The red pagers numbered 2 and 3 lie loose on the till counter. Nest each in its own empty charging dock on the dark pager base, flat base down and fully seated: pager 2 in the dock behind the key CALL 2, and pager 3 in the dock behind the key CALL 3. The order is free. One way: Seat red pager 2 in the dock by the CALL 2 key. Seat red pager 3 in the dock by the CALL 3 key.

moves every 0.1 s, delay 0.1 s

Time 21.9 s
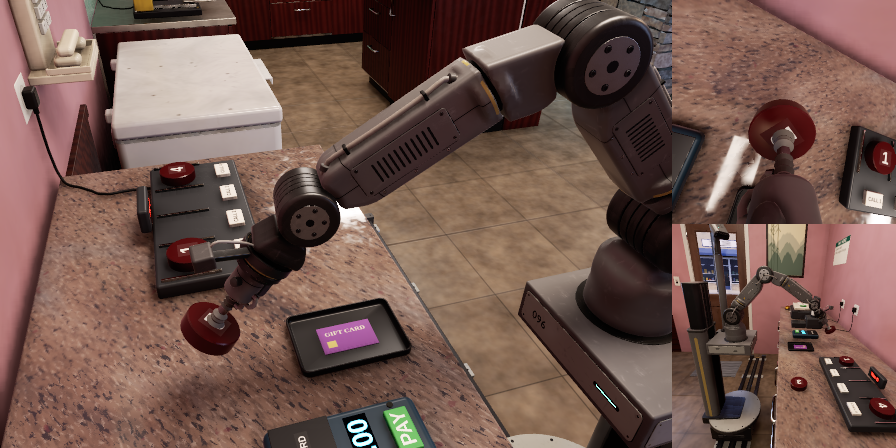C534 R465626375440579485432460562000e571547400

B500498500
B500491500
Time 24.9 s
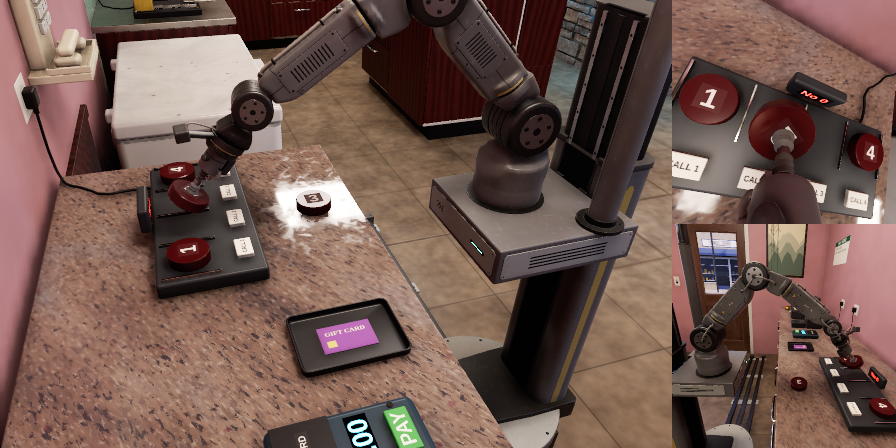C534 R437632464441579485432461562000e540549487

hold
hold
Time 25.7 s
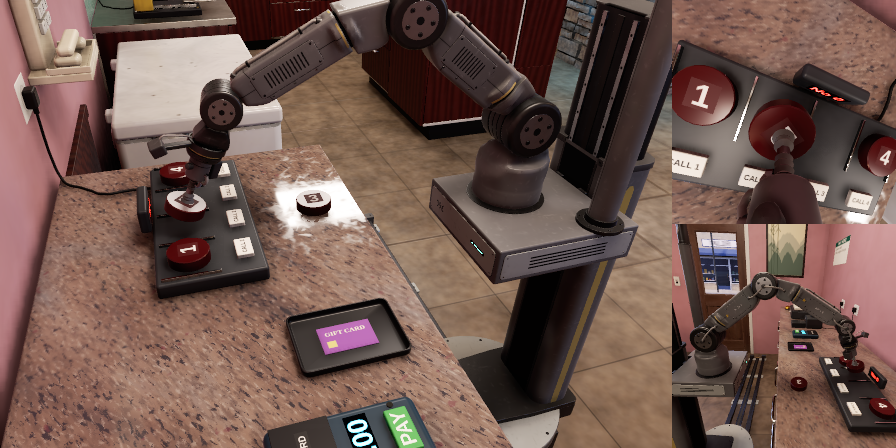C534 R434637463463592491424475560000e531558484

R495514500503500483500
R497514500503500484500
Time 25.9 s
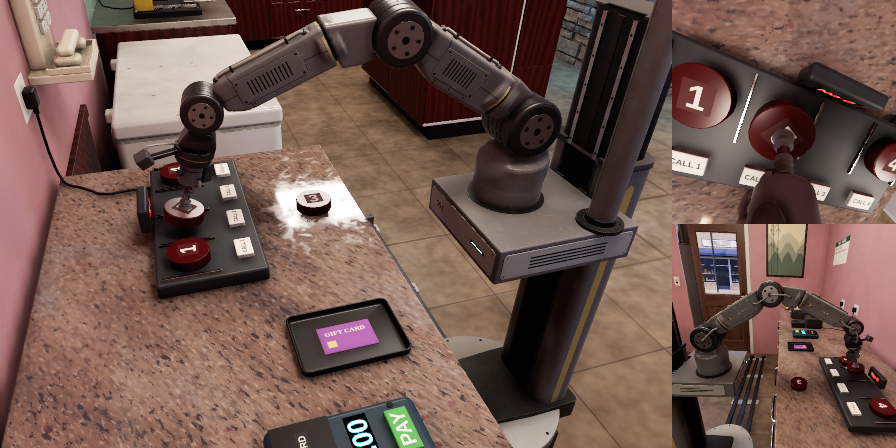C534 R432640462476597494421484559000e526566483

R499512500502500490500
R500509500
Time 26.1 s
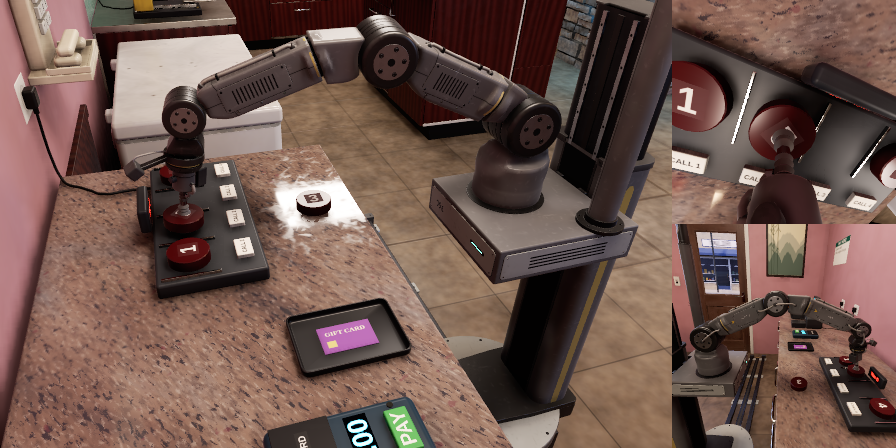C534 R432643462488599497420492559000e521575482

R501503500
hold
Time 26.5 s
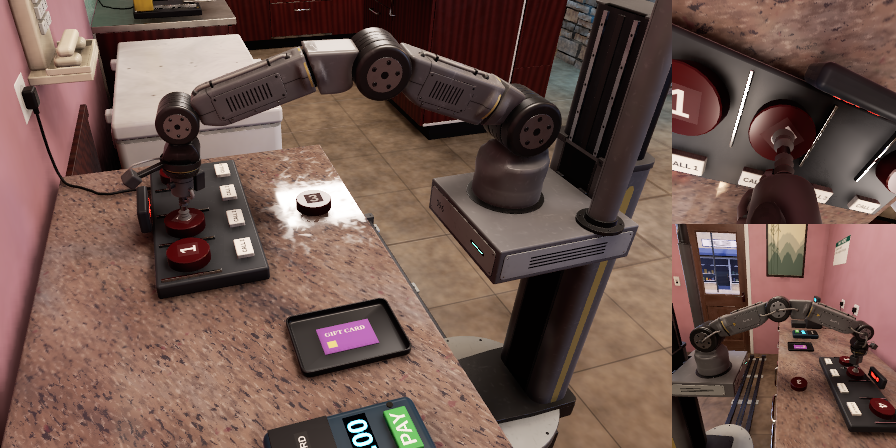C534 R432645463491600497419494559000e520578482

R500501499
R500500500
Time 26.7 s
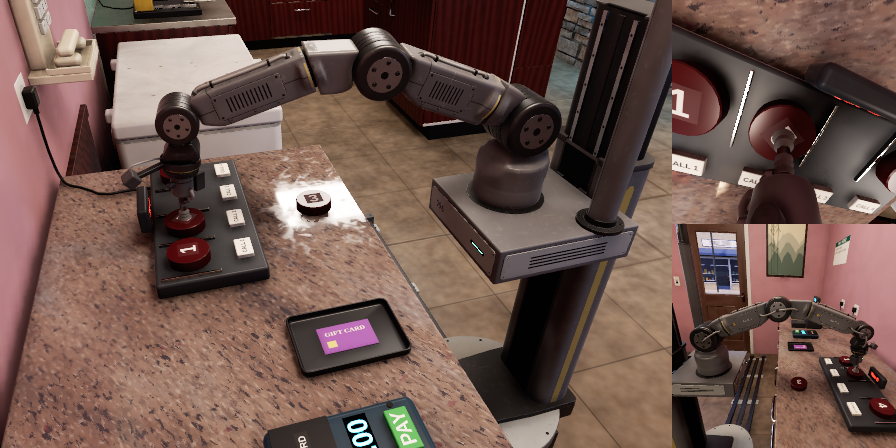C534 R432645462491600497419494559000e519578482

R500497500
R500491500
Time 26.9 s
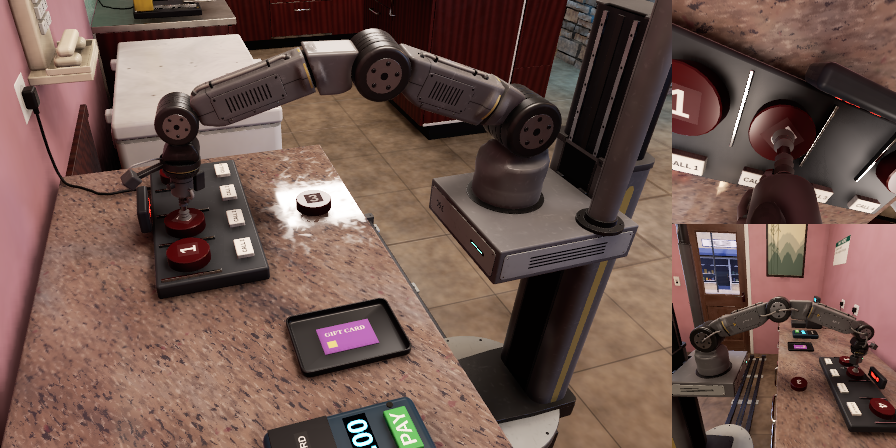C534 R432645462491600498419494559040e520578482

R502484501500500501500
R509475504499500504500
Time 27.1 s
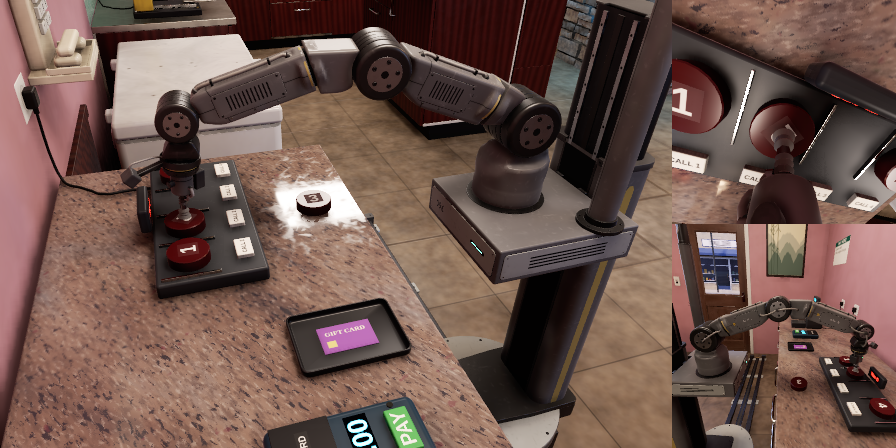C534 R432644462491600497419494559040e520577482

R519470509498501507500
R530474514498502509500
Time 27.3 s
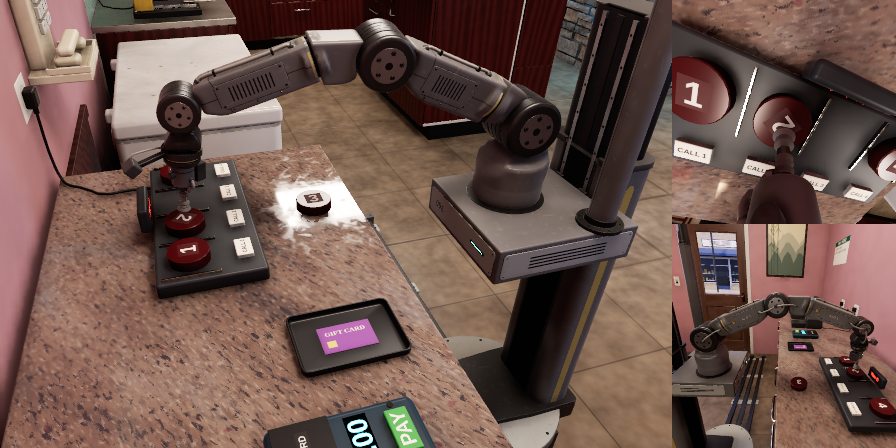C534 R433639463489599497420493559040e523571483

R538482518498503511500
R542490520497503513500
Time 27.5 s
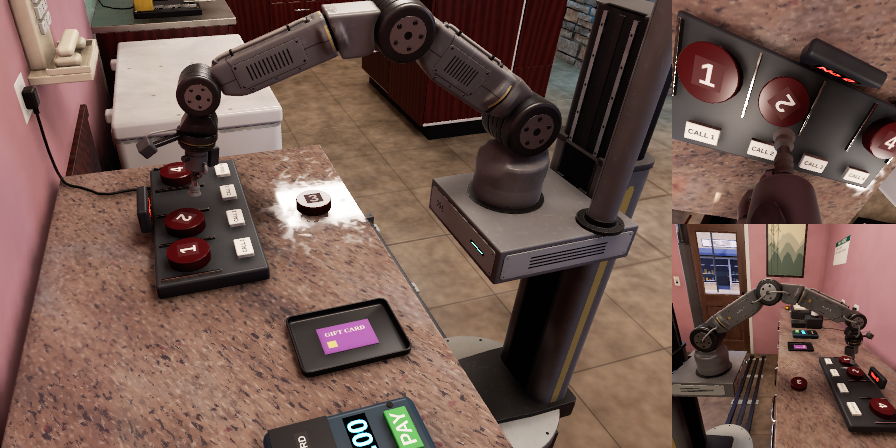C534 R439633466482598495421488560040e531559485

R544496520497503513500
R543502521498504512500
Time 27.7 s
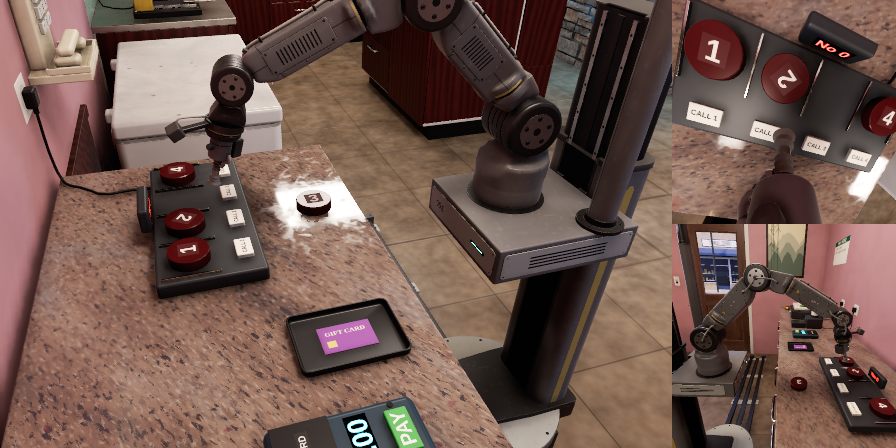C534 R448630471471596493424482563040e541548488

R543505521498504511500
R544508520498503510500
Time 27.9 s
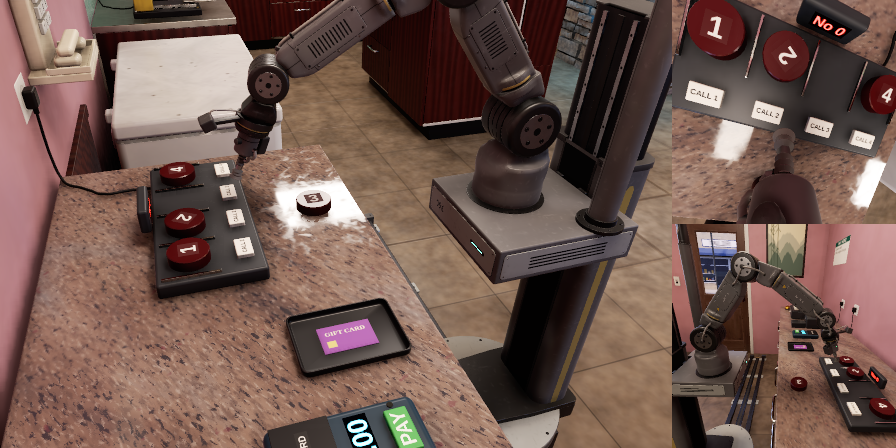C534 R458630476462592492428476565040e551540491

R544510520499503508500
R544511521500504506500
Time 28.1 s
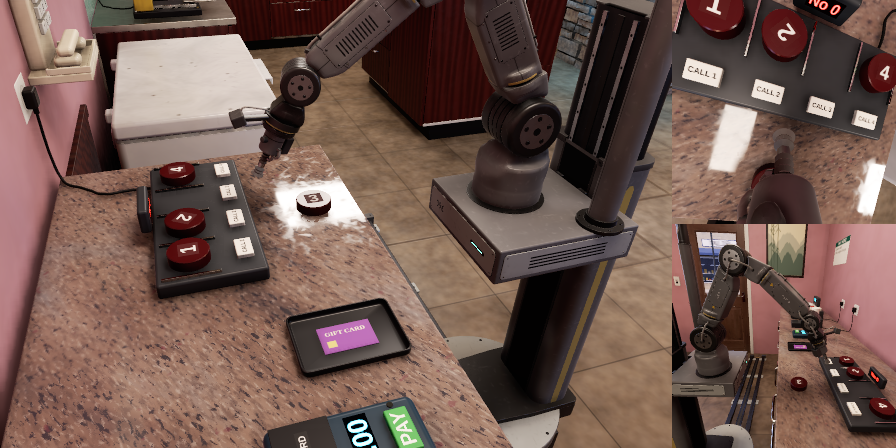C534 R467631481454588491432471568040e559536494

R543512521500504504500
R542513520500503501500
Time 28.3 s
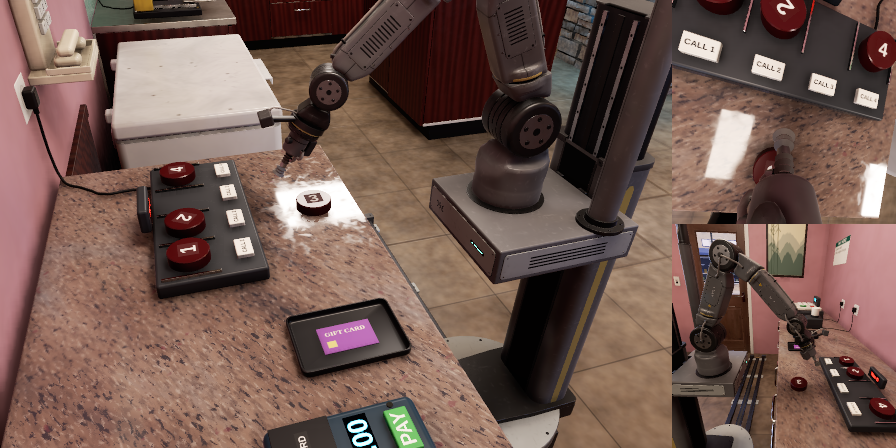C534 R477634485449586492436468570040e566533496

R540513519501503498500
R531510515502502496500
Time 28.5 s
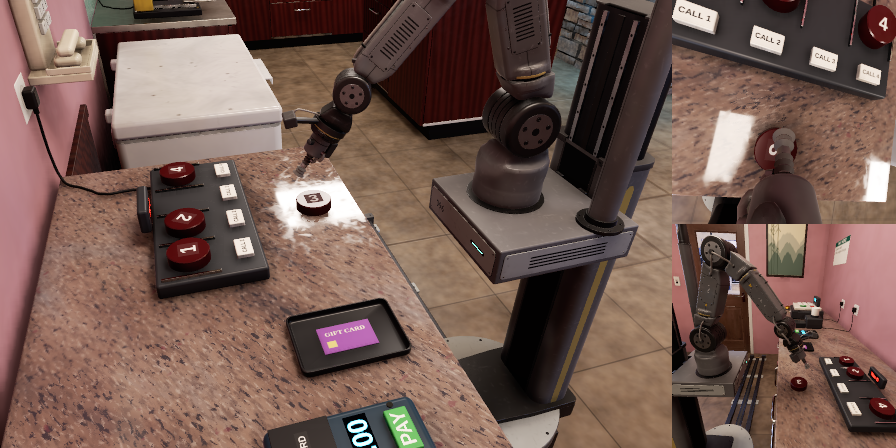C534 R486636490448585494438467571040e572531499

R521508510501501496500
R511505505
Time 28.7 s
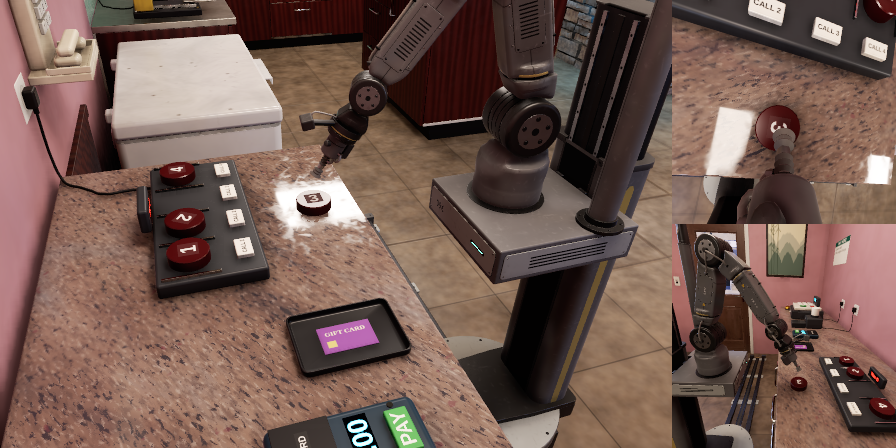C534 R493638494450586496438468572040e575530500

hold
hold
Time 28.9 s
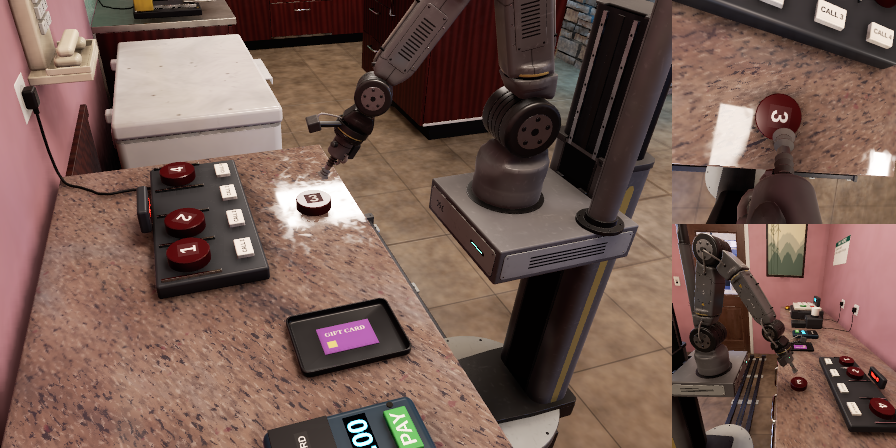C534 R496640495451587496438469572040e576530500

hold
R496506500501500493500
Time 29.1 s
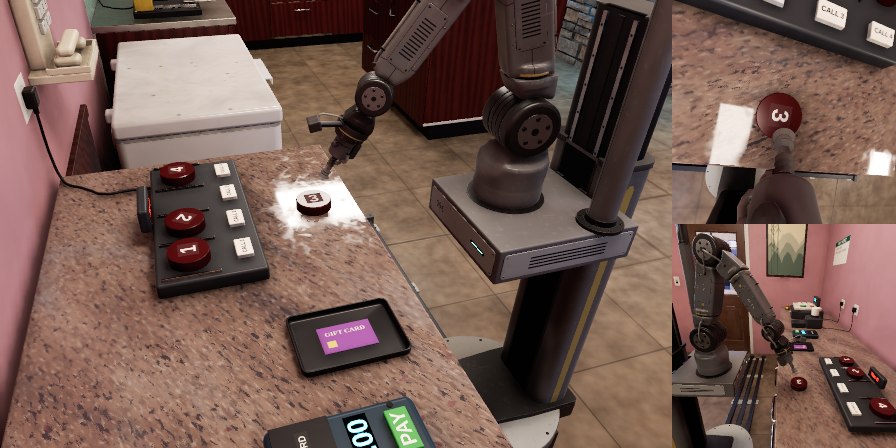C534 R496640495451587496438469572040e576530500

R492513499501500487500
R490517499501500484500e469509497
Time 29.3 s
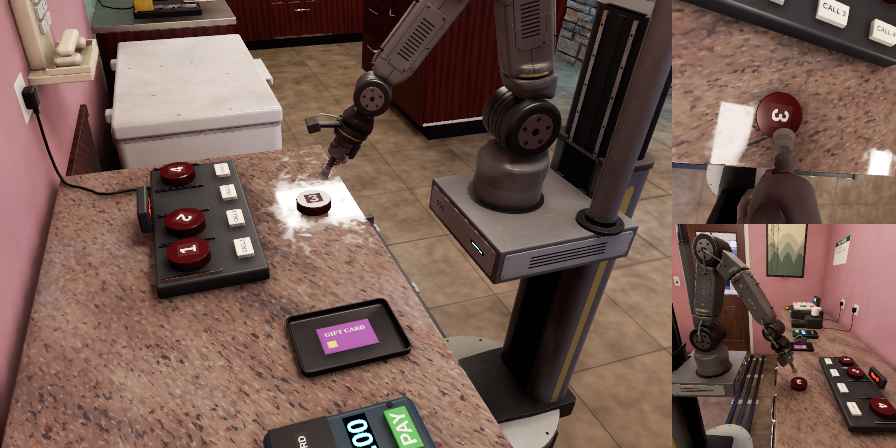C534 R496641495455589496437471572040e574530499

R492518499501500483460
R494518500501500483500
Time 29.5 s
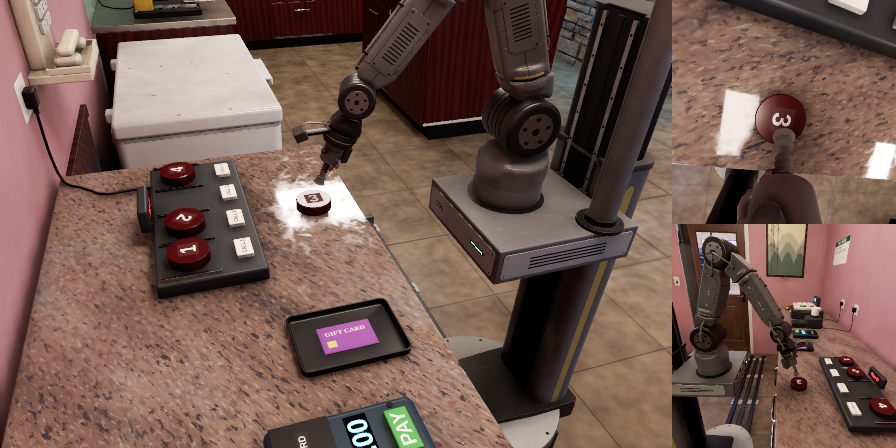C534 R493644495466594497434478572040e568532498

R495517499501500484500
R497514500500500490500
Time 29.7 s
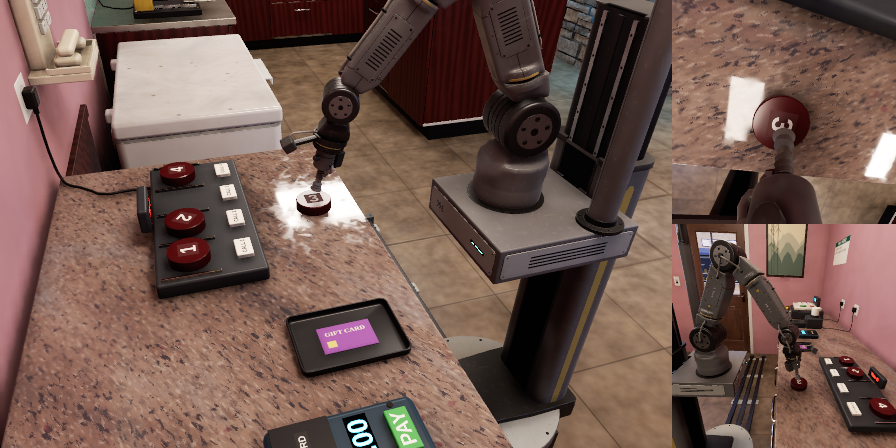C534 R492648494479598499431486571040e560535497

R499512500
R500507500
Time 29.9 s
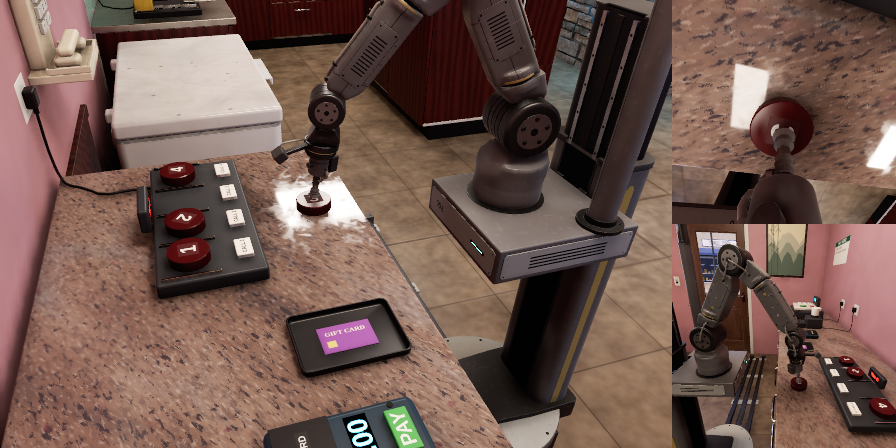C534 R491652494487599499430492571000e555537496

hold
hold
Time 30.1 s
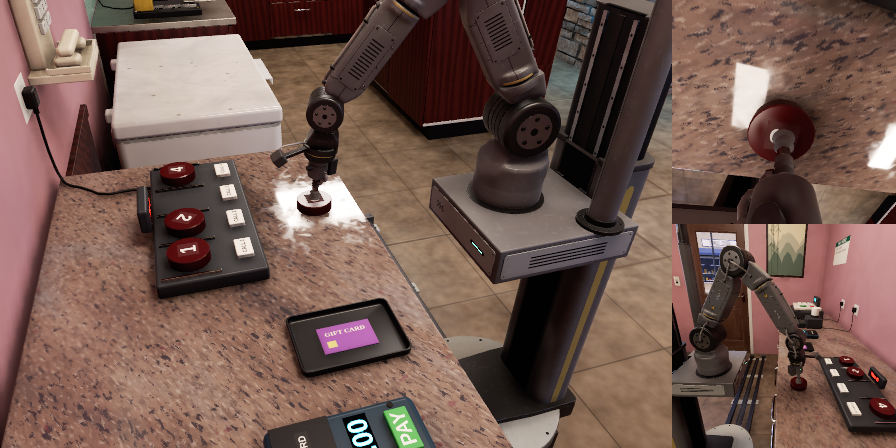C534 R491653494488599499430492571000e554538496

R499494500
R498484500500500502500
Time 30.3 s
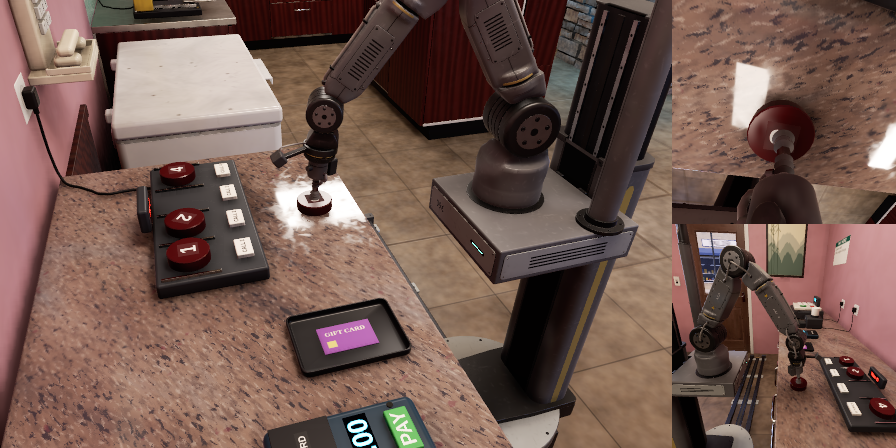C534 R491653494488599499430492571000e554538496

R493473499500500507500
R488467499500500512500
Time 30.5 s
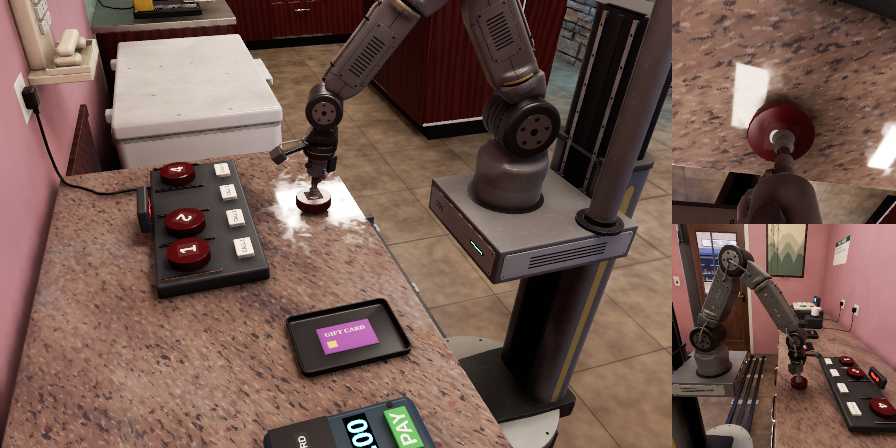C534 R490650494487599499430492571000e556537496

R483469498499499516500
R480475498499499518500
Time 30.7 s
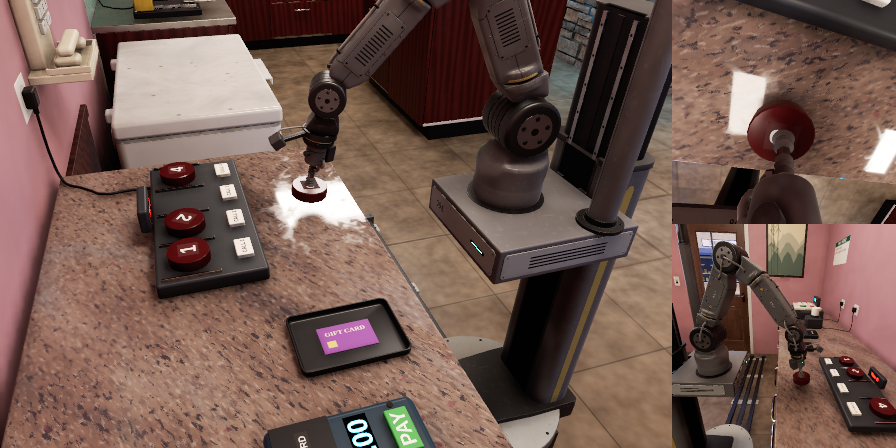C534 R488643494478598499431486571000e562534497

R478480498499500519500
R476484497499500519500
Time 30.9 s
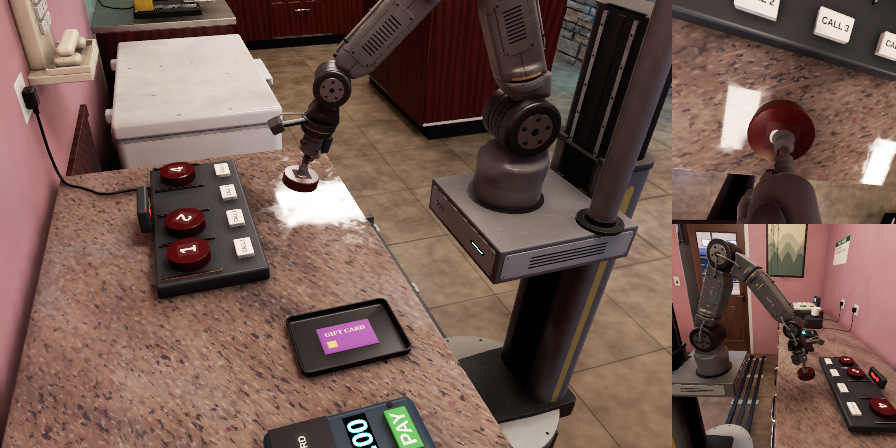C534 R484637494465594497433478571000e566533498

R471486497499500518500
R464488497499500516500
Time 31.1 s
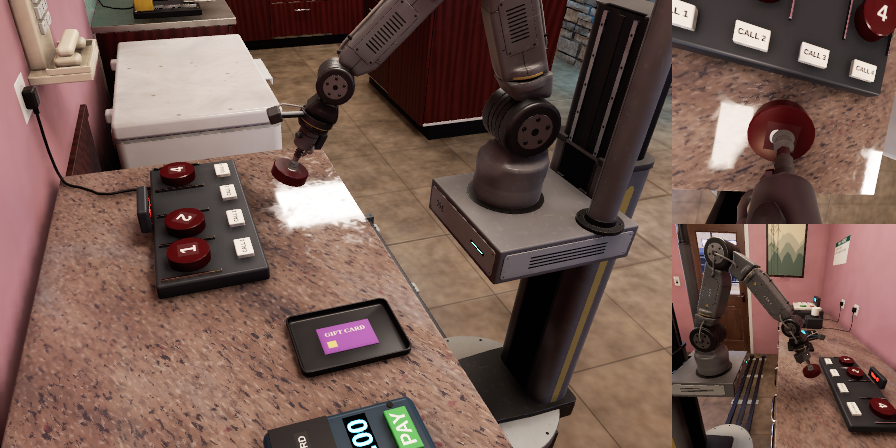C534 R478633493452588496437469571000e567532498

R456490496499499512500
R450493495499499508500
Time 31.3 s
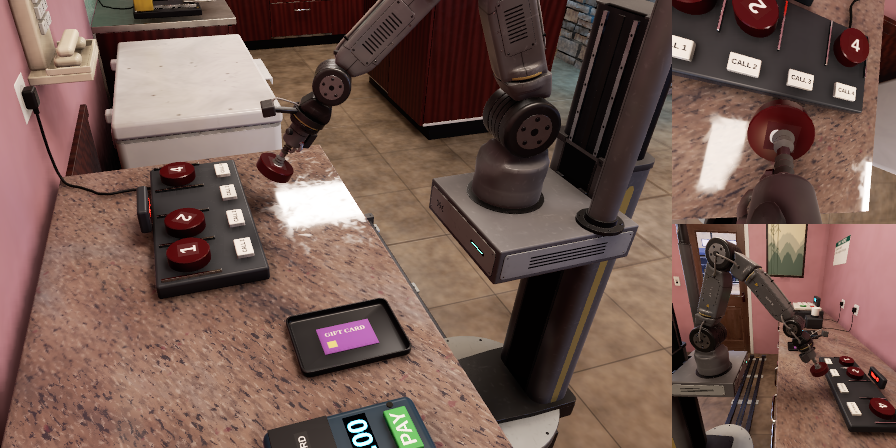C534 R471631492442581495441463572000e565533498

R447497494500500503500
R447500494500500499500
